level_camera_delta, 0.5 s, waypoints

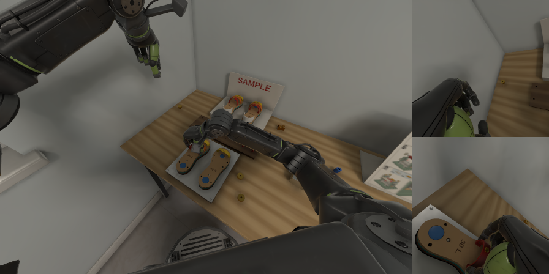R -50 476 350, 0 100 2, -83 -1 56, 30, tips 16 14 125, 16 75 125, 6 45 62, -10 43 56, -22 42 51. L -154 202 449, 0 100 0, 19 0 -98, 16, tips 17 -25 106, 17 -69 107, 6 -44 74, -10 -40 66, -21 -39 59. Base. Head -11 49. Camera 534, 0 75 66, 100 0 0

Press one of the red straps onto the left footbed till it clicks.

R500504500500500500508t500494500i500506500m500500500r500500500l500500500 L500500500500500500501t499500500i500500500m500500500r500500500l500500500 B500500500
